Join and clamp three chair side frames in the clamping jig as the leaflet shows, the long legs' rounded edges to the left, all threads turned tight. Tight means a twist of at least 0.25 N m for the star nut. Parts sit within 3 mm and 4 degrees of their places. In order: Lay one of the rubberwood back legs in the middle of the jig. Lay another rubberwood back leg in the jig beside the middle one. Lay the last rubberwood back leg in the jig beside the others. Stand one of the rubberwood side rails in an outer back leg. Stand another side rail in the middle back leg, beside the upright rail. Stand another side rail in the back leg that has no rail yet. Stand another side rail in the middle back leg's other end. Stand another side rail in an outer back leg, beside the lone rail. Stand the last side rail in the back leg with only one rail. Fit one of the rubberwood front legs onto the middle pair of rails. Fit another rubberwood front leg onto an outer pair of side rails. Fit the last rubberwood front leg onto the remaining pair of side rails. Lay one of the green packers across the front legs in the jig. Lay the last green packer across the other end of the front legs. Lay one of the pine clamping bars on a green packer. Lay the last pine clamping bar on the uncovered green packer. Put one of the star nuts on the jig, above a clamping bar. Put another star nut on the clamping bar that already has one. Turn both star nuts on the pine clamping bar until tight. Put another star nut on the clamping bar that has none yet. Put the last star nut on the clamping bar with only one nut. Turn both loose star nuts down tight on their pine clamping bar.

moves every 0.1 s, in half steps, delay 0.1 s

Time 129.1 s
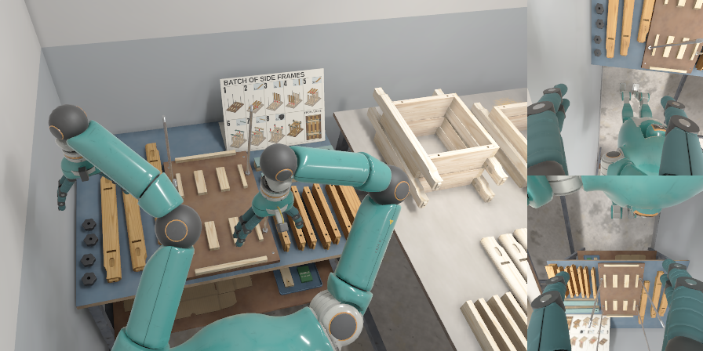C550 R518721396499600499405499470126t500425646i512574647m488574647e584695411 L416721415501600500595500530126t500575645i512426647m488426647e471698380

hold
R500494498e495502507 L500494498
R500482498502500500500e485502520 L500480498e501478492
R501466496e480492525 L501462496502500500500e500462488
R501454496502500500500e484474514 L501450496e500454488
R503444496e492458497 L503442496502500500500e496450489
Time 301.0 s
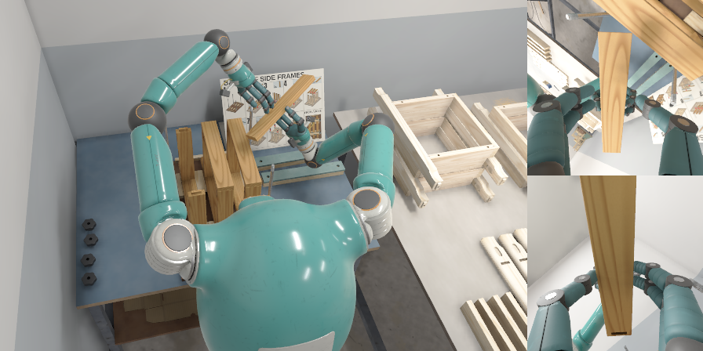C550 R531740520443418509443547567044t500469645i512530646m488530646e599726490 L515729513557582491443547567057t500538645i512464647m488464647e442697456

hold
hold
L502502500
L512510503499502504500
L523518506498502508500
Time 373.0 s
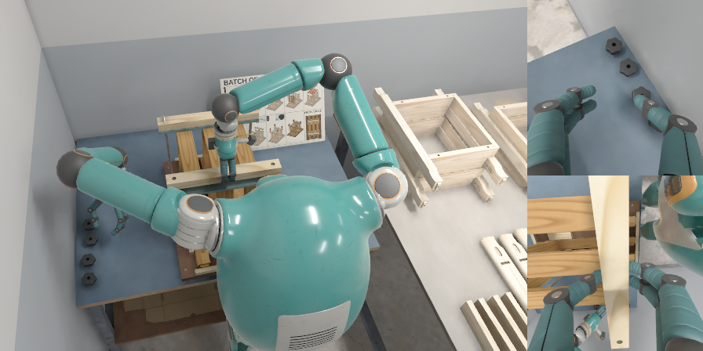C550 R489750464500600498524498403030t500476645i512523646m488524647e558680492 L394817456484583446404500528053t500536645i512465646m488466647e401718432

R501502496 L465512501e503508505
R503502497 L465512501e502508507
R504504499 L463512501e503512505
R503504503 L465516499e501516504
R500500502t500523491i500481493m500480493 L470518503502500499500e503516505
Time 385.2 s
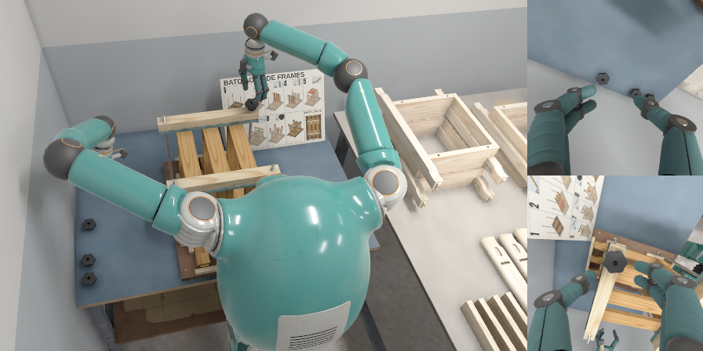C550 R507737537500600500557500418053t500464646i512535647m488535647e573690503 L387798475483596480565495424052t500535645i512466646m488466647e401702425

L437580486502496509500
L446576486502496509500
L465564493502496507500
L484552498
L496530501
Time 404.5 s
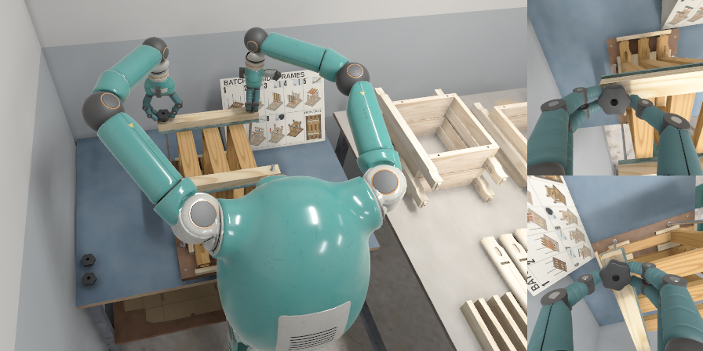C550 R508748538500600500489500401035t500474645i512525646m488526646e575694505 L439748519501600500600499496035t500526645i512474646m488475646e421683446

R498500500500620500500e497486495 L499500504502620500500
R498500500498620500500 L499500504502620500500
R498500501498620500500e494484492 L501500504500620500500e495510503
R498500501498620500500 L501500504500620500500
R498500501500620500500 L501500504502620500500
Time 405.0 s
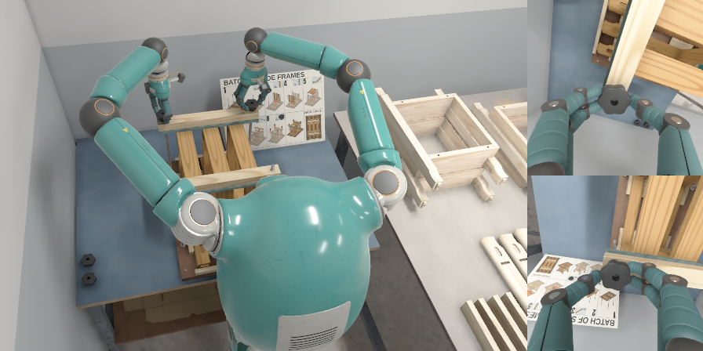C550 R508748537500600500406500466035t500473645i512525646m488526646e575690503 L438749519501600500541500409035t500527645i512474646m488475646e418687446

R498500501500620500500e494482490 L501500504502622500500e496512501
R498500501500620500500 L501500504502622500500
R500500502498620500500 L503500503500620500500
R500502502498620500500e492484492 L503500503500620500500e497510503
R500502502500622500500 L503500503500622500500
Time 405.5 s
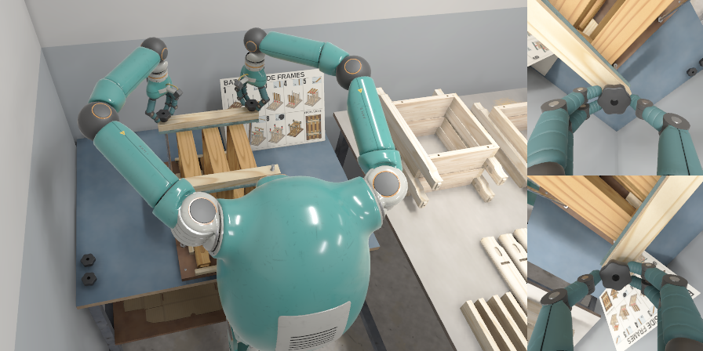C550 R508748537500600500427500569035t500473645i512525646m488526646e573687501 L438749519501600500437501422035t500527645i512474646m488475646e417691447

R500500502500622500500e492480490 L503500503500620500500
R500502502498620500500 L502500500500620500500
R501502502499620498500e489482487 L502500500502620499500e496508499
R502502500500620498500 L502500500500620498500
R502502500500620498500 L502500500500620500500
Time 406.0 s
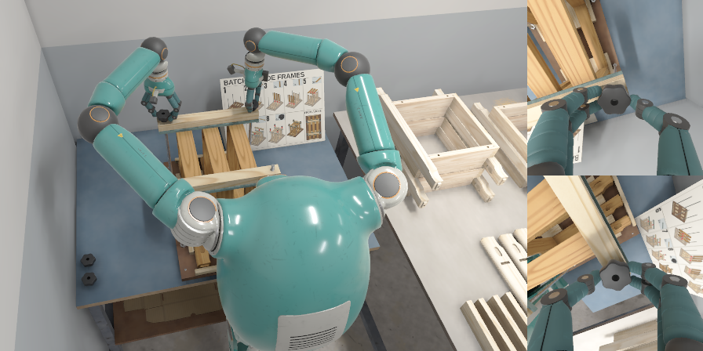C550 R508748537500600500530500595035t500473645i512524646m488526646e571682498 L438749519501600501403501522035t500527645i512474646m488475646e416694447

R502502500498620500500e489482487 L502500500500620502500e500508500
R502502500498620500500 L502500500502620500500
R502502499500620500500 L500500500502620500500
R500502498500612498500t500518494i500487496m500486496e488482483 L500500500500612500500t500482494i500514496m500513496
R500502498498568500500t500506498i500495499m500495499 L500500500500568502500t500494498i500505499m500505499
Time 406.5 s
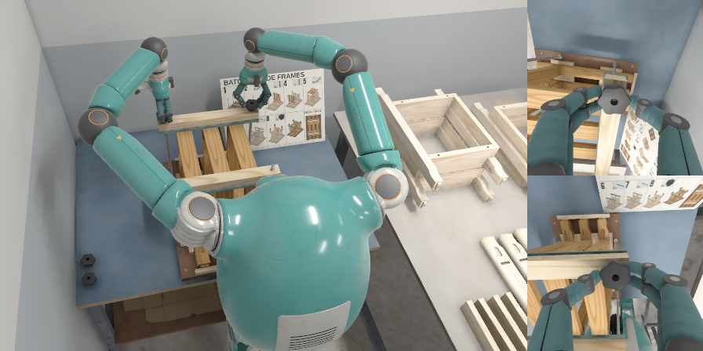C550 R508748538499600500600501505035t500473645i512524646m488526646e567676493 L439749519501600501487500599035t500526645i512474646m488475646e415698448

R500502498498520500500t500499500i500501500m500501500 Lt500501500i500499500m500499500
R500502498500496500500t500498500i500502500m500502500e508508508 L498500500500498500500t500502500i500498500m500498500
R500502498500488500500t500498500i500504500m500504500e510510511 L498500500500490500500t500503500i500497500m500497500
R500502500500472500500t500497500i500504500m500504500 L500500500500472500500t500504500i500496500m500496500
R500500500500450500500t500493500i500507500m500506500 L500500500500450500500t500507500i500495500m500493500e502490499
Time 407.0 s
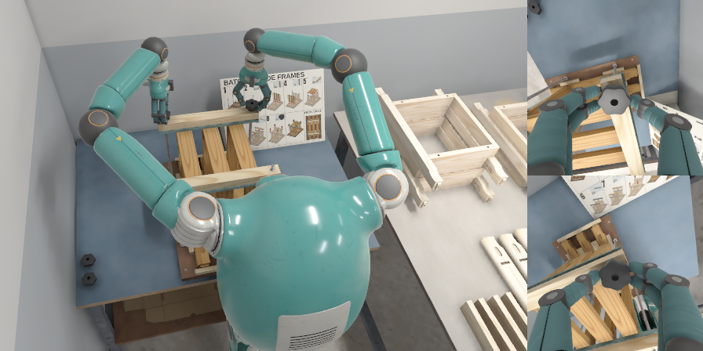C550 R508749537500600500599500490040t500470645i512527646m488528646e568677494 L439749519501600500503500600040t500529645i512471646m488472647e415698448

R500498500500418502500m500505500 L500498500500418498500t500505500
R500498500501394502500t500496500 L502498500500392498500i500497500m500496500
R500500502501382502500t500499500e512514511 L500502500500382500500e502490499
R500500500500380500500 L500500500498380500500
R500500500500380500500 L500498500498380500500e505486497
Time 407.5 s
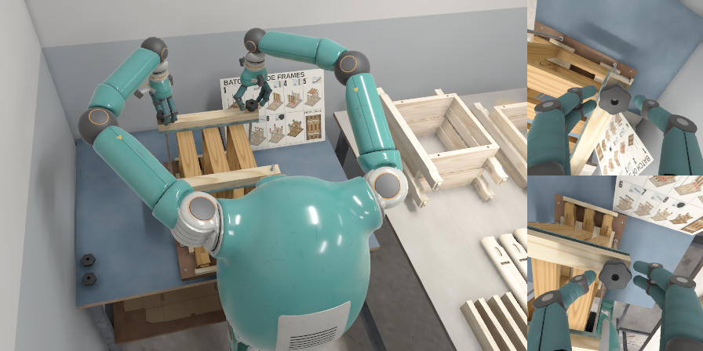C550 R508749538499600500577501563053t500464645i512533646m488534646e571681497 L439749519501600501431500573052t500535645i512466646m488466647e415696447

R500500500502378500500 L500500500500378500500
R500500502501378502500e508516510 L500500500500378500500
R500498500500380502500 L500500500500380498500
R500500500500378500500 L500500500500378498500e505486497
R500502500500378500500 L500502500498378500500
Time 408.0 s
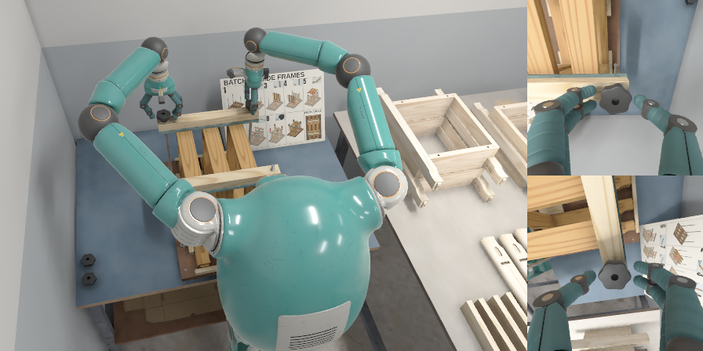C550 R508748537499600500477500597053t500464645i512534646m488534646e573686500 L439748519501600501405502470052t500535645i512466646m488466647e416693447

R500500500500380500500e504512507 L500500500498380500500
R500500500502380500500 L500502500500380500500e504486499
R500500500501380502500 L500500500500380500500
R500496500500378500500e503514505 L500496500500380498500e507482496
R502502500500380500500 L500502500500380498500
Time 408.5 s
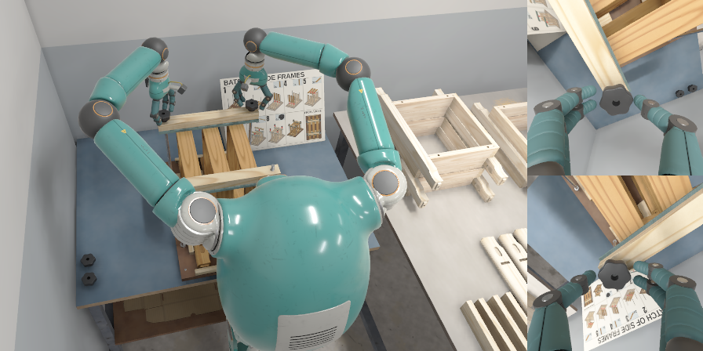C550 R508748537499600500402499521053t500464645i512534646m488534646e575690503 L439748519501600501486501401052t500535645i512466646m488466647e418689447

R498502500500378500500e501514504 L500500500500378500500
R500502500500378500500 L500500498498378500500
R500498500502380500500 L502498500500380500500e509484498
R500500500502380500500 L500502500500378500500
R500500500500380500500e500508502 L500500500500380500500e511482499
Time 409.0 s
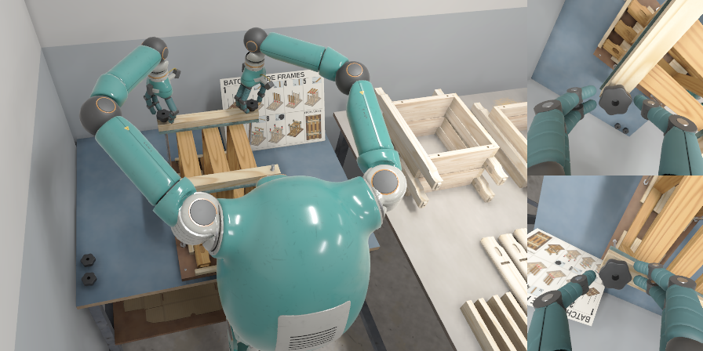C550 R508749537500600500439500421053t500464645i512534646m488534646e575694504 L439749519501600501583500444052t500535645i512466646m488466647e419685446

R500502500500380500500e498500500 L500500500499380498500
R500498500500378500500t500504500i500496500m500496500 L500498500500378498500t500496500i500504500m500504500
R500500500502378500500t500505500m500495500e501508502 L500500500500380500500i500505500m500505500
R500502500500384500500t500505500i500496500 L500502500498386500500t500495500m500505500
R500500502500418500500t500505500i500496500m500495500 L500500500498416500500t500496500i500505500m500505500
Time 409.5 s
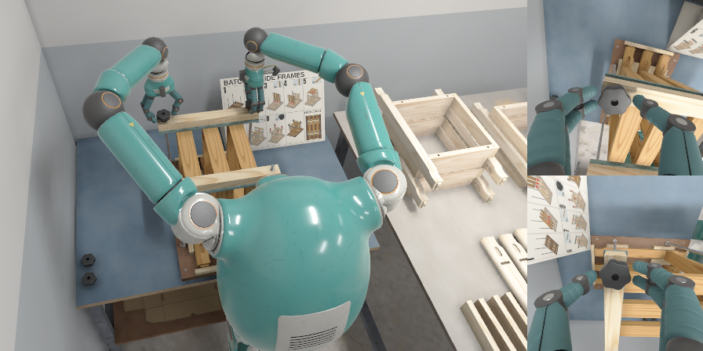C550 R508749537500600500544500410048t500467645i512531646m488532646e575696505 L439749519501600501586499551047t500533645i512468646m488468647e422681446

R500502500500454500500t500505500i500496500m500495500 L500500500500454500500t500496500i500505500m500505500e506490500
R500500500500478500500t500505500i500496500m500495500 L500500500500478500500t500496500i500505500m500505500
R500498500500488500500t500502500i500496500m500500501 L502500500500488500500t500499500i500500501m500505500
Rt500499500i500496500m500501500 Lt500496499i500503499m500503499
Rt500504499i500498500m500496499 L500500500t500487496i500510497m500510497
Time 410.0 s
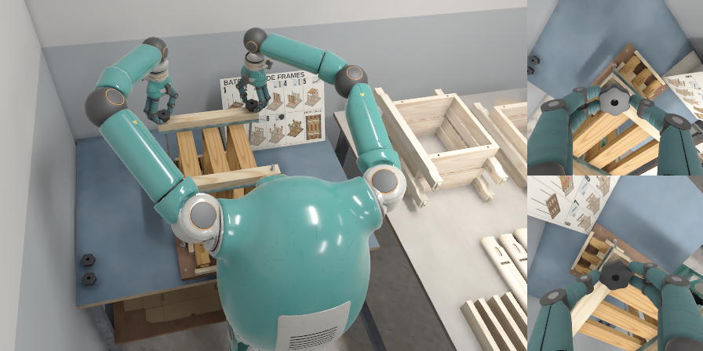C550 R508749537500600500579500438039t500471646i512527646m488527647e575698505 L439749519501600500556499583039t500529645i512473647m488473647e424679446

Rt500513496i500492498m500489497 Lt500480493i500517495m500516495
Rt500515496i500491498m500488497 Lt500484495i500513496m500513496
R500498500500508500500t500518494i500488496m500486496 L500498500500508500500t500481494i500516495m500515495
R500498500500550500500t500517495e503488497 L500498500500550500500t500479493i500517495m500517495
R500500500500594500500i500488497m500486496 L500498500502594500500m500516495
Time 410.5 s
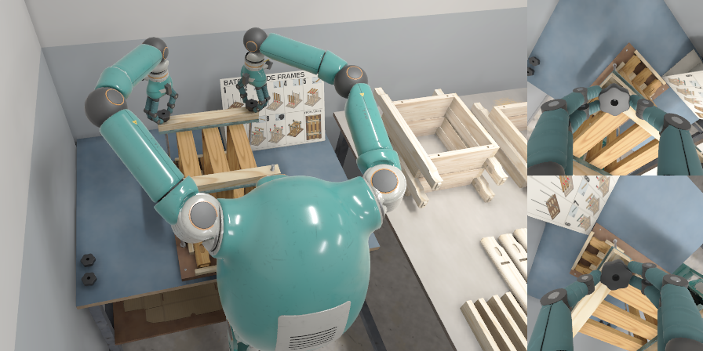C550 R508749537500600500575500434035t500473645i512525646m488526646e575698505 L439749519501600500561499579035t500527645i512474646m488475646e423679446

R500500500500616500500 L500498500502616500500e490514499
R500498500500620500500t500518494i500487496m500485496 L500498502502618500500
R500500500500620500500e500484494 L500500502500620500500i500518495m500517495
R500500500500620500500t500517495i500488497m500486496 L500498502500620500500
R498500500498620500500 L500498502502620500500e492512500
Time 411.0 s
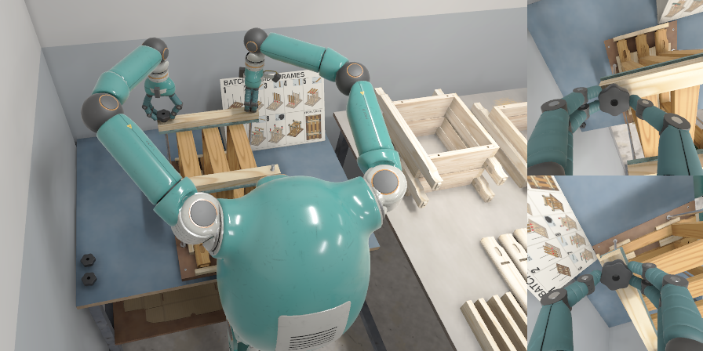C550 R508749538500600500478500402035t500473645i512525646m488526646e575694504 L439749519501600500599499485035t500527645i512474646m488475646e420684446

R498500500498620500500t500519494i500486496m500484496 L500500502502620500500
R498500500500620500500t500521492i500484495m500482495e496484493 L500498502502620500500
R498500500500620500500t500524491i500482494m500481494 L500498502500620500500
R498500501500620500500e496482493 L501498504500620500500e497510503
R498500501498620500500 L501500502500620500500
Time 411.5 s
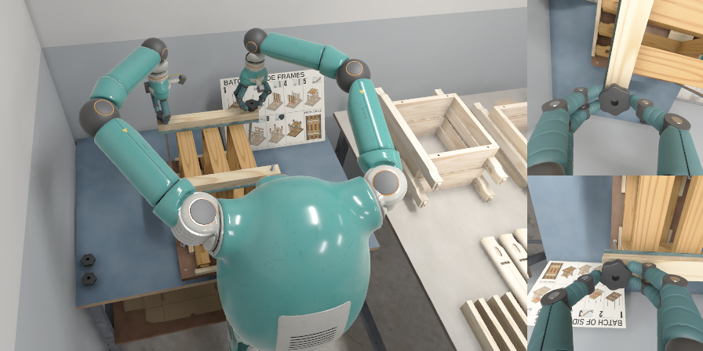C550 R508749537500600500403500476035t500473645i512525646m488525646e575691503 L438749519501600500531500405035t500527645i512474646m488475646e418688446

R498500501498620500500i500483495e494484492 L501498502502622500500t500478492
R498500501500620500500 L501498502502622500500
R500500502500620500500 L501498502502620500500e498510501
R500500502500620500500 L501498502500620500500
R500500502500620500500e490482489 L501498502500620500500
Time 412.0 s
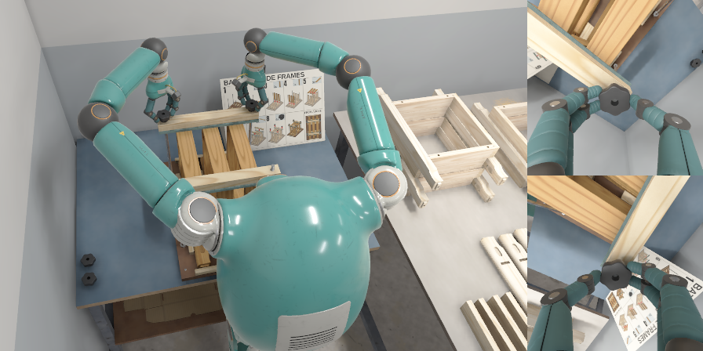C550 R508749537500600500435500576035t500473645i512524646m488525646e573686501 L438749519501600501428501430035t500527645i512474647m488475646e417691447

R500500502498620500500 L501500502500620500500
R500500502498620500500e490482489 L501498502502620500500e498508501
R500502502500620498500 L502498500502620500500
R500502500500620498500 L502498500500620500500
R500502500498620500500e489480487 L502498500500620500500e499508504
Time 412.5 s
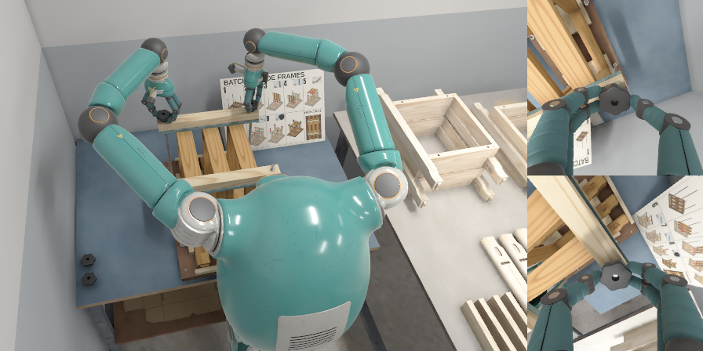C550 R508749537500600500540500592035t500473645i512524646m488525646e571682498 L438749519501600501406501533035t500527645i512474646m488475646e416694447

R502502500498620500500 L502498500500620500500
R500502500499620498500 L500498500502618500500
R500502500498620500500e485482484 L500498500500620500500e498506501
R500502498500610500500t500518494i500487496m500486496 L500498500500612500500t500483495i500514496m500512497
R500502498500568498500t500506498i500496499m500495499 L500498500502568500500t500494499i500505499m500504499
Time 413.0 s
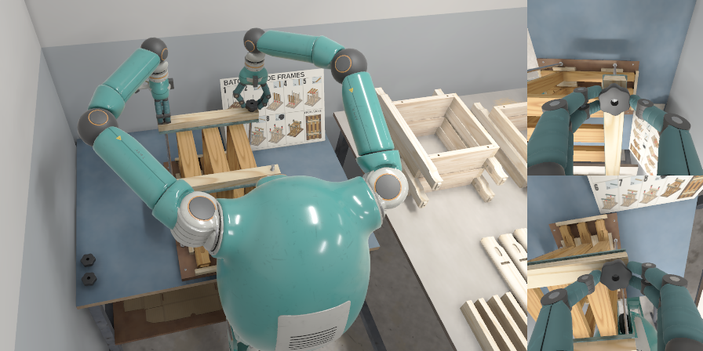C550 R508749538499600500600501506035t500473645i512525646m488525646e568677494 L439749519501600500487500599035t500527645i512474647m488475646e415697448

Rt500499500i500501500m500501500 L500498500502520500500t500501500i500499500m500499500
R500502498500498500500t500498500i500502500m500502500e508508508 L500498502500498500500t500502500i500498500m500498500
R500502498500488502500t500497500i500503500m500503500e514512512 L500500502500490500500t500503500i500497500m500497500
R502500500500470502500t500496500i500504500m500504500 L500500500500472500500t500504500i500496500m500497500
R500498502500448500500t500493500i500508500m500507500 L500500500500450500500t500506500i500493500m500493500
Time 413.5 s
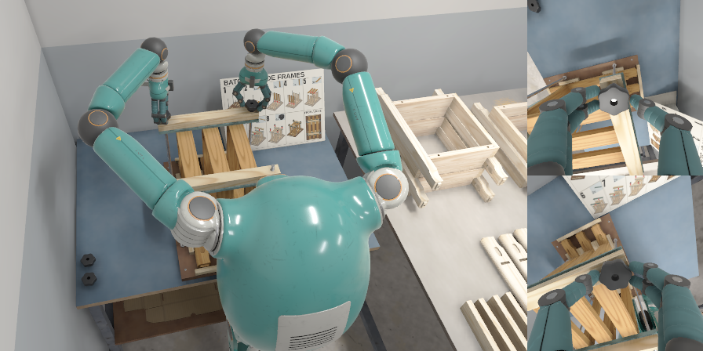C550 R508749537499600500600501492041t500470645i512528646m488528646e568677494 L439749519501600501501499600041t500530645i512471647m488471647e415698448

R500502500500418500500i500506500 L500502500498418500500i500495500
R500500500502394500500t500497500e511514513 L500500500498392500500e502488499
R501498502501382502500 L500498500500382500500m500498500
R500498500500378502500e509516513 L500498498500380500500
R500498500500380500500 L500500498500378498500e501488496
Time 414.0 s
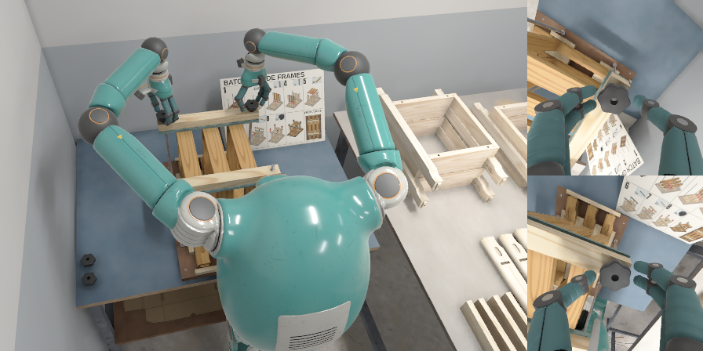C550 R508749538499600500570501572053t500464645i512534646m488534646e571681498 L439749519501600501424500565052t500535645i512466647m488466647e415696448

R500498500502380500500 L500500500500378498500
R500498500501380502500 L498500500498380500500e505486497
R500502500500378500500 L500500500498380500500
R500500500500378500500e502516507 L502500500500378500500
R500500500500380500500 L500500500500378500500
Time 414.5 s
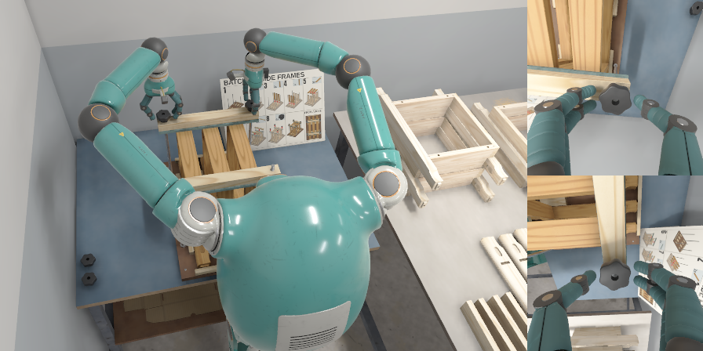C550 R508749537500600500466500594053t500464645i512534646m488534646e573686501 L439749519501600501409501459052t500535645i512466647m488466647e416693447

R500498500501378502500 L500500500500378498500e505486497
R500502500500378500500 L500502500499380498500
R500500502500378500500e500512506 L500498500500380500500
R500500500500380500500 L500500500500380500500e507484498
R500498500502380500500 L500500500500378498500
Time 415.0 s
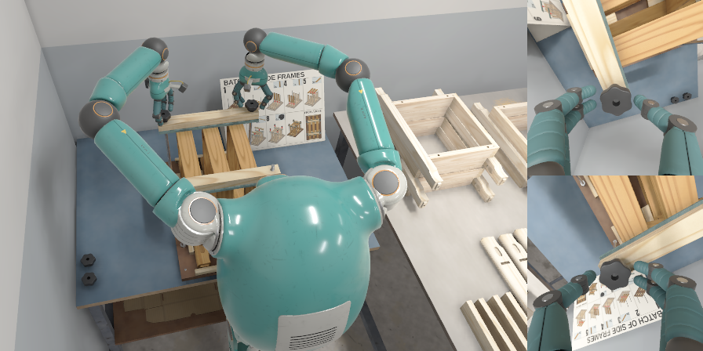C550 R508749538500600500400500510053t500464645i512534646m488534646e574690503 L439749519501600501497501400052t500535645i512466647m488466647e417690447

R500496500501380502500 L500498500500378498500
R500502500500380500500e502514507 L500502498498380500500e508484500
R500502500500378500500 L500500500498380500500
R500498500502378500500 L500498500500380500500
R500498500502378500500e501510502 L500498500500378500500e511482499
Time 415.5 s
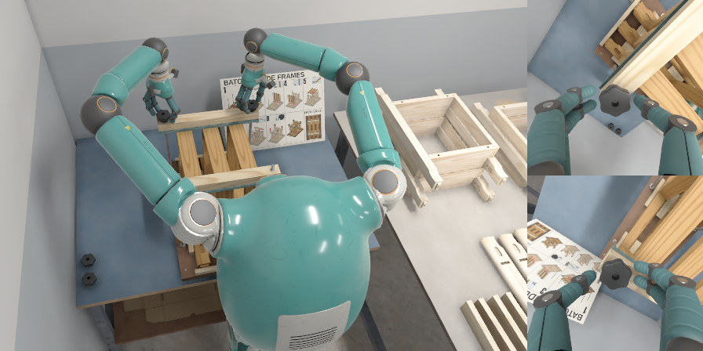C550 R508749538500600500458500409053t500464645i512534646m488534646e575695505 L438749519501600501593499465052t500535645i512466647m488466647e420685446

R500500500500380500500e498500500 L502500500500380500500
R500500500500380500500t500504500i500496500m500496500 L502500500500380500500t500496501i500504500m500504500
R500502500500380500500t500505500i500495500m500495500e501508502 L500502500498380500500i500505500m500505500e510486501
R500500500502386500500 L500498502500386498500t500495500i500505500m500505500
R500498500502416500500t500505500i500495500m500495500 L500498500500416500500t500494500i500505500m500506500
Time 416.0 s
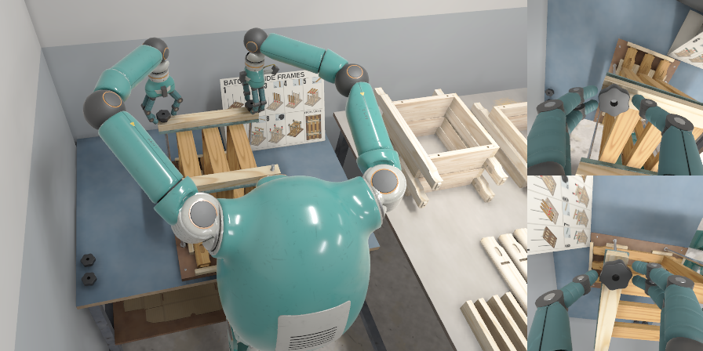C550 R508749538500600500554500416046t500468645i512531646m488531646e575696505 L439749519501600500580499559046t500532646i512469647m488469647e422682446

R500502500500454500500t500505500i500495500m500495500 L500502498500454500500t500494500i500505500m500506500
R500500500500478500500t500505500m500495500 L500500500500478500500t500495500i500506500m500506500
R500500500500488500500t500499500i500496500m500499500 L498500500500488500500t500499500i500501500m500501500
Rt500501500i500500501 Lt500490497i500507498m500507498
Rt500510497i500494498m500493498 Lt500481494i500513496m500513496
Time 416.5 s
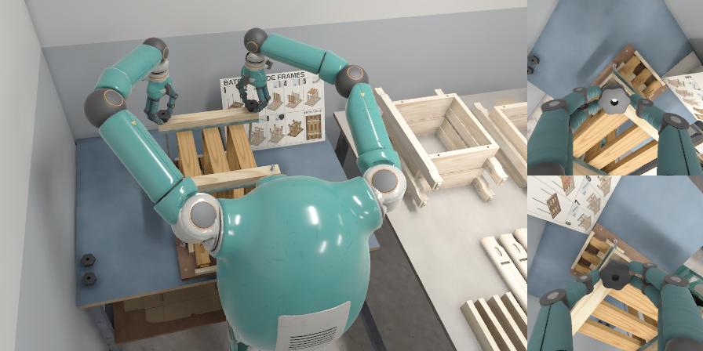C550 R508749537500600500579500439039t500470646i512526647m488527647e575698506 L439749519501600501555499583037t500528646i512473647m488473647e423680446

Rt500520494i500488496m500486496 Lt500475490i500519494m500519494
Rt500525491i500482494m500481494 L500500500m500518494
R500500500500508500500 L500500500500508500500t500475490i500519494m500519494
R500500500500550500500m500481495e499488496 L500500500500550500500t500476491e500502500
R500500500500594500500t500521493i500485496m500483496 L498500500500594500500
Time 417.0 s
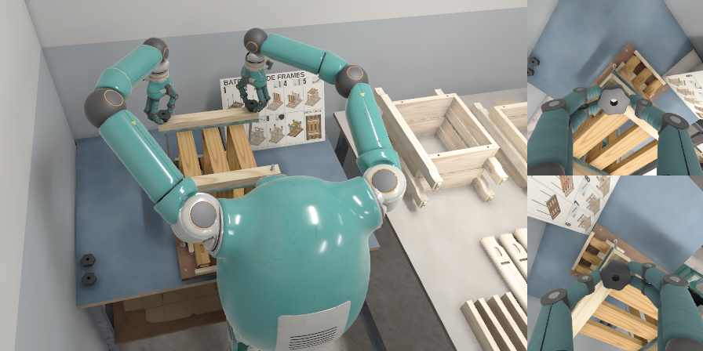C550 R508749538500600500575500434035t500474645i512525646m488526646e575698506 L439749519501600500561499579034t500526645i512474646m488474646e423680446

R500500500500616500500t500516495i500488497m500487497 L498500500500616500500
R500500500498618500500t500517494i500487496m500485496e499488496 L498500500502618500500e490514499
R498500500498620500500 L498500501502620500500
R498500500500622500500t500516495i500488497m500486496 L498500501502620500500
R498500500500620500500t500519494i500486496m500485496e497484495 L498498501500620500500e491514502
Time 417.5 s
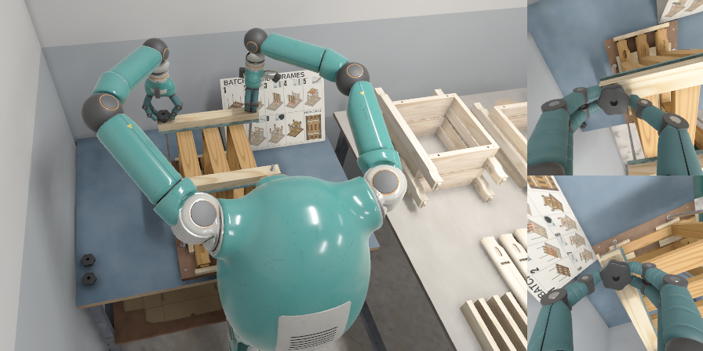C550 R508749537500600500478500402035t500474645i512525646m488526646e575694504 L439749519501600501599499485034t500526645i512474646m488475646e421684446

R498500500498620500500t500521493i500484495m500483495 L499500504500620500500
R498500501498620500500t500523491i500482494m500481494 L499500504502620500500
R498500501500620500500e496484493 L499498504502620500500e494512500
R498500501500620498500 L499498504500620500500
R498500501500620500500i500483495e494482492 L501500504500620500500
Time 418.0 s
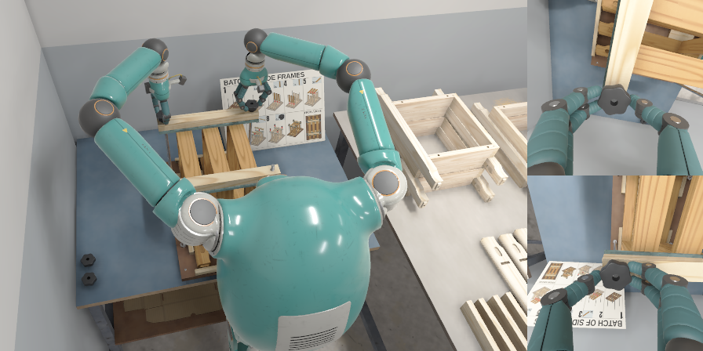C550 R508749537500600500403500476035t500474645i512525646m488526646e575691503 L438749518501600501531500405034t500526645i512474646m488475646e418688446

R498500501500620500500 L501500504502620500500
R497500503500620500500e494484492 L501498504502620499500e496508501
R499500504498620500500 L501498504500622500500
R500500502500620500500e494482490 L503498505500622500500
R500502502500622500500 L503498503502620500500
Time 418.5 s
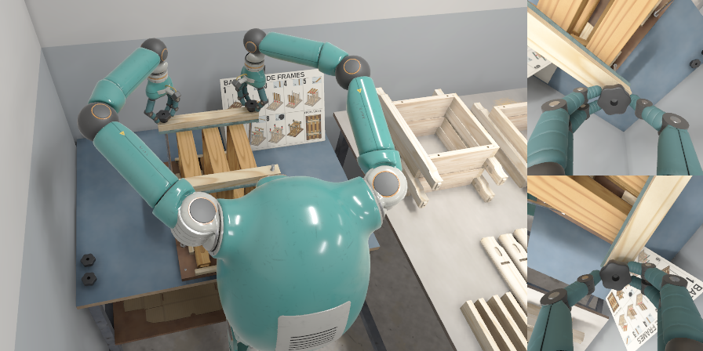C550 R508749537500600500435500576035t500473645i512524646m488526646e573687501 L438749519501600500428501430034t500526645i512474646m488475646e417691447

R501502502500620500500e491482487 L503498503502620500500e496510501
R501502502498620500500 L503498503500620500500
R501502502498620500500 L503498503500620500500e499508504
R502502500499620498500t500521493i500485496m500484496e489480487 L502498500500620500500
R502502500499620498500t500522492i500484495m500483495 L502498500500622500500
